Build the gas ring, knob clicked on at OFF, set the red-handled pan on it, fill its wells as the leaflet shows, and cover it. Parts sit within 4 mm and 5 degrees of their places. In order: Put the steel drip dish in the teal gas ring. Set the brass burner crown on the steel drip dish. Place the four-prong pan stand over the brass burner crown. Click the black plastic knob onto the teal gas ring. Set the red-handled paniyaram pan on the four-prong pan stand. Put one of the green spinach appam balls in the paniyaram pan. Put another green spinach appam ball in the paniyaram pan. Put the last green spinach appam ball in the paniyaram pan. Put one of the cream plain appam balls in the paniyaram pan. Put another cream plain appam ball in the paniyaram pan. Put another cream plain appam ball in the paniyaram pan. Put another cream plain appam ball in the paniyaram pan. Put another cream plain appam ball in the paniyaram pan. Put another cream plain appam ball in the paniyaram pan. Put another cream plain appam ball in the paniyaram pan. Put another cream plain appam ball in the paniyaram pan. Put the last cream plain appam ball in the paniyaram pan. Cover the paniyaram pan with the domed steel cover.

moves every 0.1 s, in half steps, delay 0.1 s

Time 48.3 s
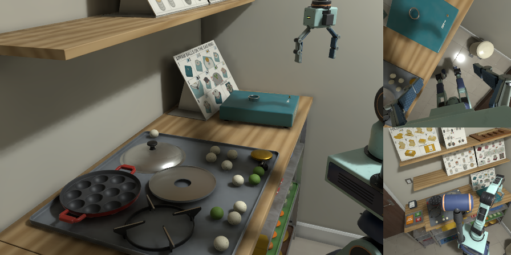C522 R608574586500600501593500537139e628491501

hold
B502498503
B506492510
B513485520
B519478529
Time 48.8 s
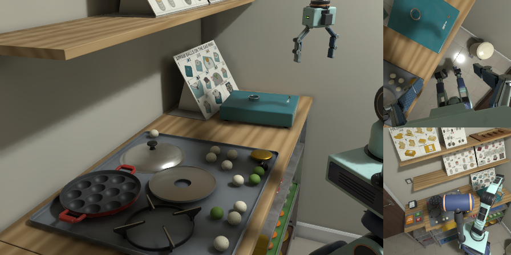C522 R607574589500600501592500540139e630491504

B524473537
B527470542
B528469543
B527469542
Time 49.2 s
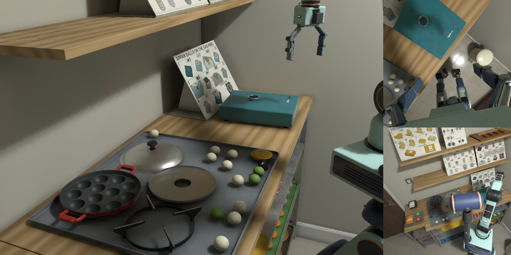C522 R600574600500600501586500551139e633491518

B524472539
B520476533
B516482525
B509490514
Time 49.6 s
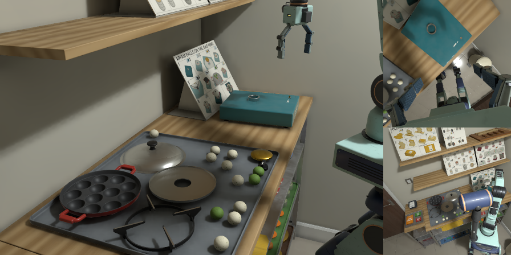C522 R593574608500600500580500559139e634491530

hold
hold
hold
hold
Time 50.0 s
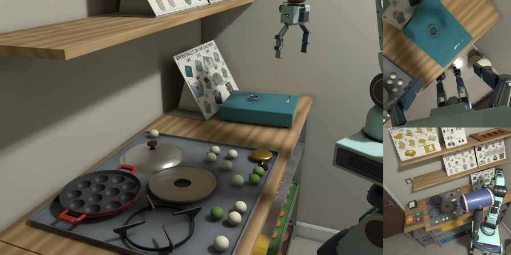C522 R593574608500600501580500560139e634491531

hold
hold
R484508482500498500460
R464516461500496500460
R444524440500494500460
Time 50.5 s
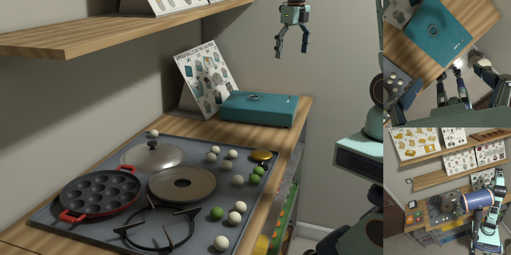C522 R590575606500600500579500561137e634490529

R434532432500494500460
R429538427500492500470
R428538425500492500500
R429536424500492500500
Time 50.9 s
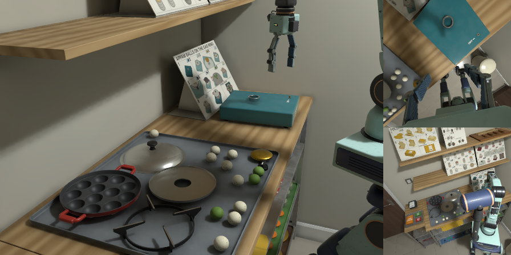C522 R576583591500600501576499565091e632490526

R429538424498490501500
R429538424498490501500
R428538425498488501500
R428538425500488500500
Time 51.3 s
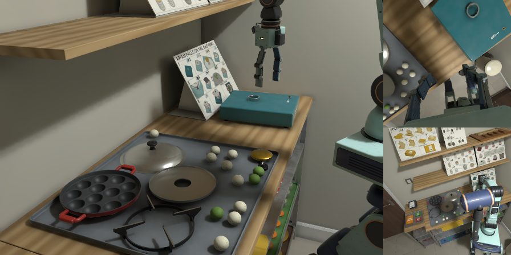C522 R561591574500600500571500570091e628491526

R428538425500488500500
R428538425499488503500
R429538424499488503500
R429538424498488501500
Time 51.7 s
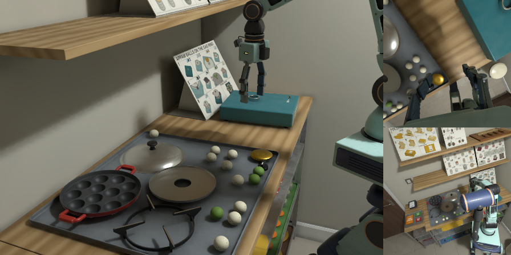C522 R545599557500600501564500576091e619493528

R426538423500488500500
R429536427501488502500
R428536425499490503500
R429536427498490501500
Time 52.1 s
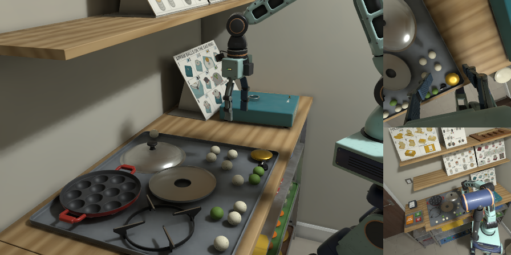C522 R530607540500600501557499582091e606498529

R428538425498490501500
R429538424501492502500
R429538424501492502500
R430538426498492501500
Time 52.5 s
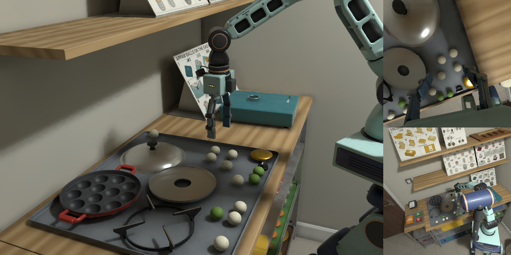C522 R514616523501600501552499586091e591507526

R432536432498492501500
R444530443
R458522455499498503500
R471516469
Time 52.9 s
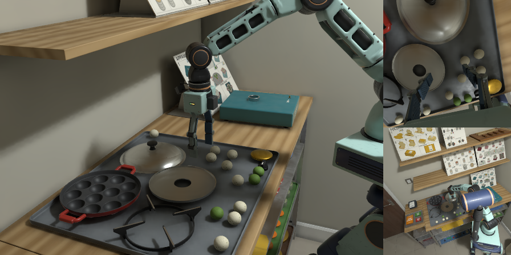C522 R501623509501600500548499588091e579517521

R481512481
R487508487
R490506492
R494504494
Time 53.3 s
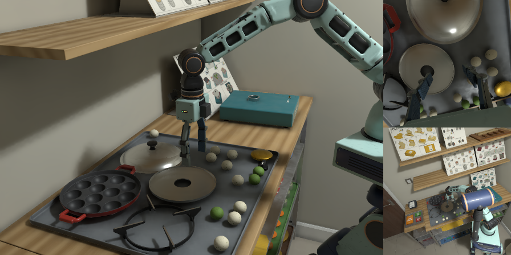C522 R497625504500600500548500588091e576520520

R495502496
hold
R499500498
hold
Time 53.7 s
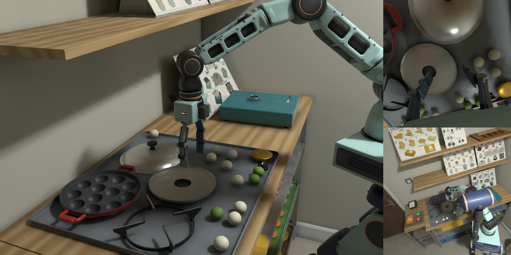C522 R496626504500600500548500588091e576520519

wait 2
R497520495
R495538489501498502500
R496546490
R499538498
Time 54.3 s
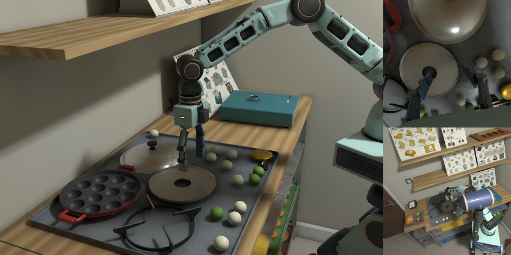C522 R496631502500600500547500588091e573523518

R499530503
R500520500
R500512500
R500508500
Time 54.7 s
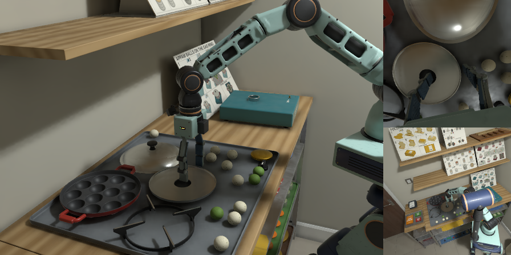C522 R496637502499600500547500588091e572525519

hold
hold
hold
R500500500500500500480
hold
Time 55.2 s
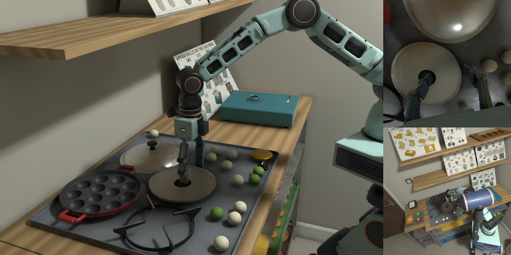C522 R496638502499600500547500588091e572525518

hold
hold
hold
hold
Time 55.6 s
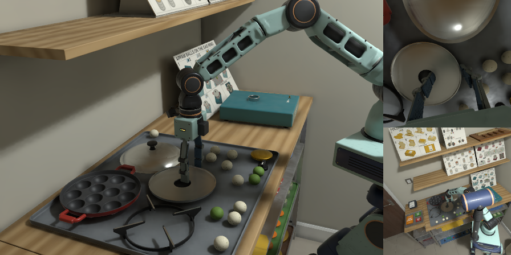C522 R496638502499600500547500588076e572525518

R500492500
R500476500
R500466500
R502466499
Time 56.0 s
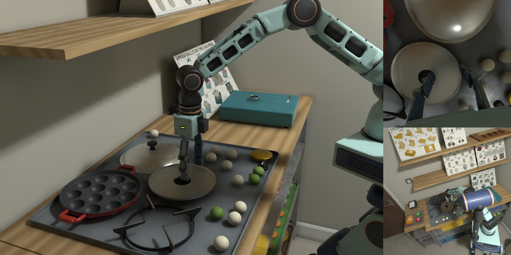C522 R496634502499600500547500588076e573523518

R500478500
hold
hold
R500498500
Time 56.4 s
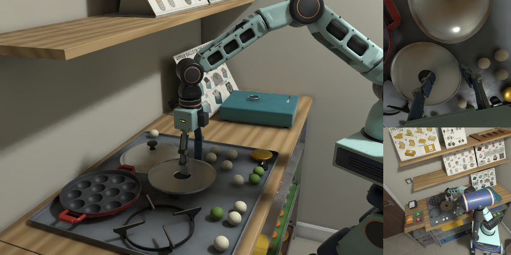C522 R496631502500600500547500588076e574522518

R500498500498500501500
hold
hold
R511490521
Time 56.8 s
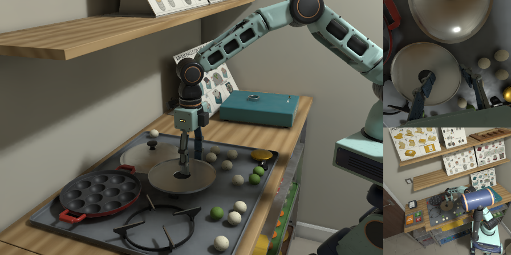C522 R496631502499600500547501588076e574522519

R524482546500502500500
R539474570500504500500
R545472580501504497500
R548472588501506497500
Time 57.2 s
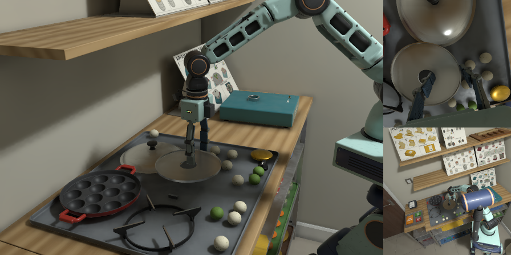C522 R503626515499600500549500587076e581515524

R549472594502506499500
R551474593503506498500
R550474589503506498500e541476531
R549476590502508496500
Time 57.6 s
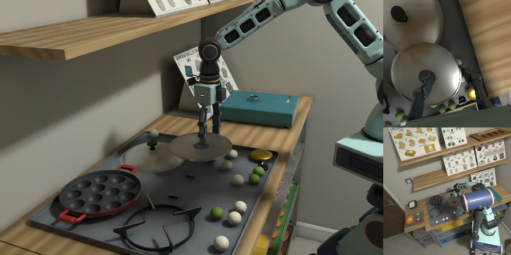C522 R513620536500600502553498585076e591508531

R551478593502508496500
R550480592503508498500
R550484589503508498500
R552486592503508498500
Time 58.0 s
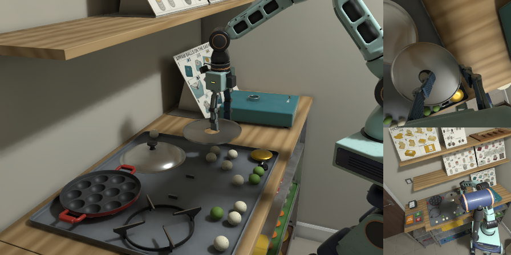C522 R524616556502600504558495581076e599505537

R554488594503510498500
R550490592503510498500
R551492590503508498500
R554492594503508498500
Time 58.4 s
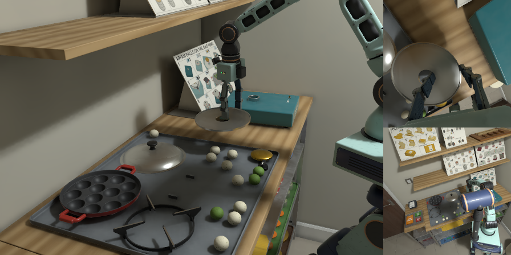C522 R535614576504600506563493577076e604503541

R554492594503508498500
R552492592503508498500
R552492592502508496500
R551492590502508499500
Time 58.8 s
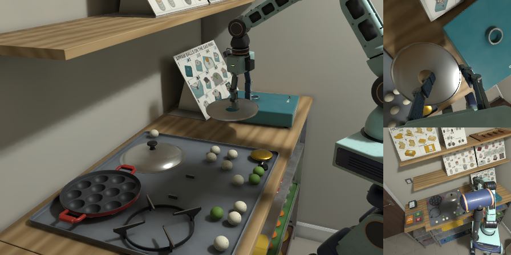C522 R546612597506599508567490573076e608504547

R551492590503508498500
R552490592503508498500
R551490590502506499500
R551492590502506499500
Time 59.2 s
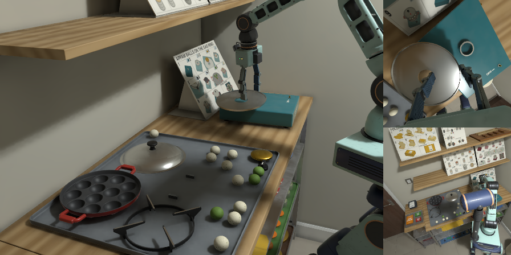C522 R557611617508599509571488569076e611507555

R552492592503506498500
R548492585
R544492574502502499500
R533494557
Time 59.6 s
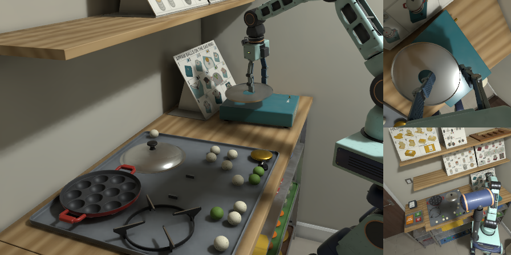C522 R568609636510599510573487567076e613512563

R524498542
R515498528
R512498519
R508498514
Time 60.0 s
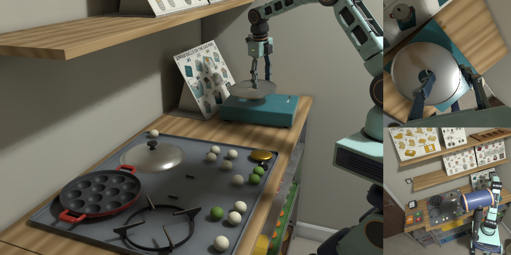C522 R572609643510599510573486567076e614515566

R506498510
R503500508
R503500505
hold
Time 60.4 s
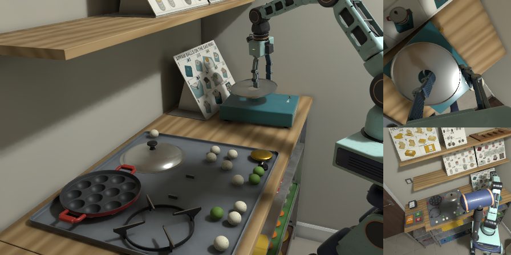C522 R573609645510599510573486567076e614515567

hold
hold
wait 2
R500512500
R500526500501502502500
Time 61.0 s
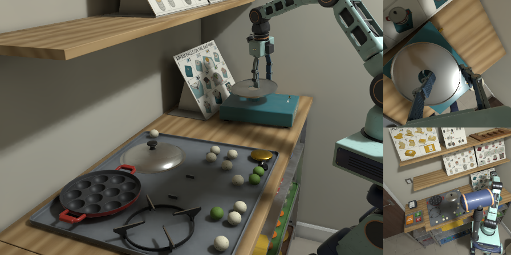C522 R573610645510599510573486567076e614516568

R501532502
R498528501
R500522500498500501500
R500518500
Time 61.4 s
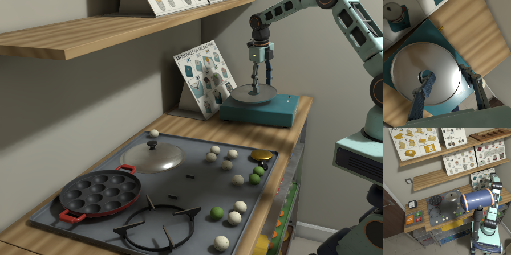C522 R573616645509599510574486566076e613517569

R501512502
R501508502
hold
R503500501
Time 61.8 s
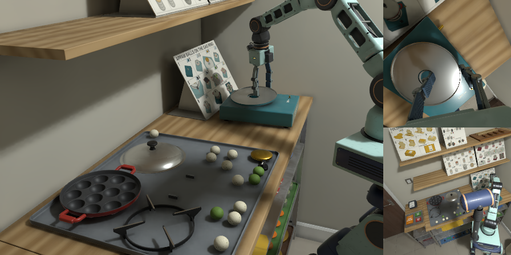C522 R573618646509599510574487566076e613518570

hold
hold
hold
R501500502499500498500
hold
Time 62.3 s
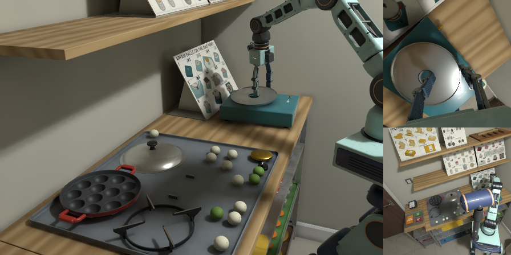C522 R574618646509599510574487566076e613518570

R501500502
R503500501502500499500
hold
hold
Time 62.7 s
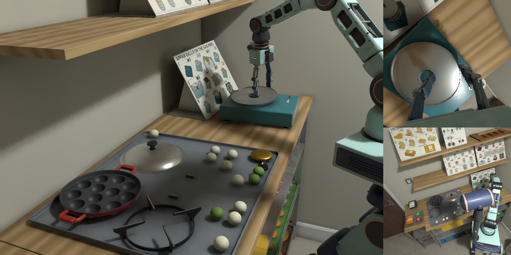C522 R574618646510599510574486566076e613518570

hold
R501502502499500498510
R501502502499500498508
hold
R499500498
